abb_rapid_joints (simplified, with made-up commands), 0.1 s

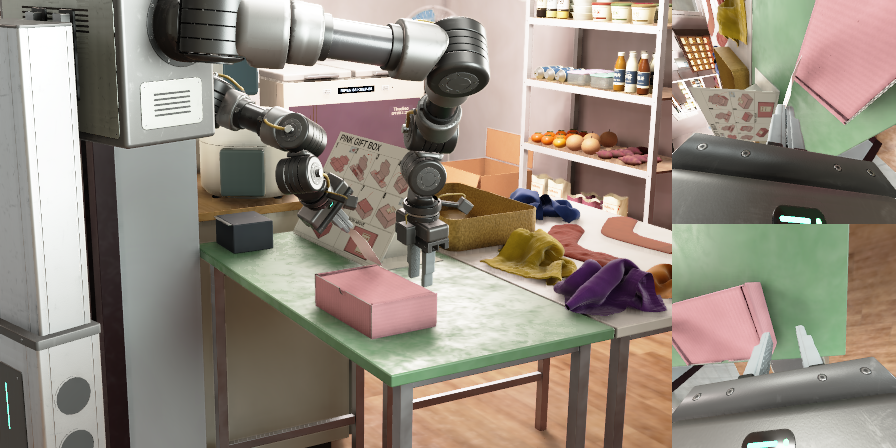R joints 83 37 -124 92 -43 -9 -20, 526 -286 134, 12 11 -99, -28 -95 -14, 34. L joints 62 -8 -97 70 -66 -75 -121, 586 -33 177, 76 13 -64, -65 20 -73, 0. Torso joints 891. Base. Camera -926 -1475 707, 70 68 -24, 70 -72 0
T_ROB_R: MoveAbsJ [83.3,36.7,-124.2,92.4,-42.6,-9.0,-19.7], v10, fine, tool0;
T_ROB_R: g_MoveTo 33.7;
T_ROB_L: MoveAbsJ [61.9,-7.5,-96.6,69.8,-66.1,-74.9,-121.3], v10, fine, tool0;
T_ROB_L: g_MoveTo 0.2;
Set_torso [891.1];
Set_base [0.0,0.0,0.0];

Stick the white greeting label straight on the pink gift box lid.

T_ROB_R: MoveAbsJ [83.3,36.7,-124.2,92.4,-42.7,-9.0,-19.6], v10, fine, tool0;
T_ROB_L: MoveAbsJ [61.0,-14.4,-97.8,62.7,-63.7,-74.8,-122.5], v300, fine, tool0;
